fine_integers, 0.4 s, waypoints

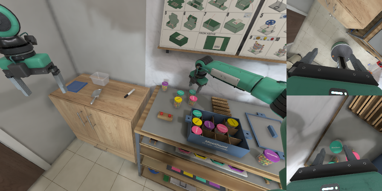R 732 -454 106, 22 -12 -97, -94 -30 -17, 62. L 501 284 333, 0 0 -100, 0 -100 0, 110. Base. Camera 140 -12 573, 76 -10 -64, -14 -99 0
73202,-45402,10596,-24735,18416,-3863,6246,50069,28405,33318,31409,-12,-39,11000,0,0,0

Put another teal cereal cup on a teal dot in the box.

73270,-45897,7922,-25094,18691,-1308,6246,50086,28382,33316,31416,-10,-39,11000,0,-1,-2
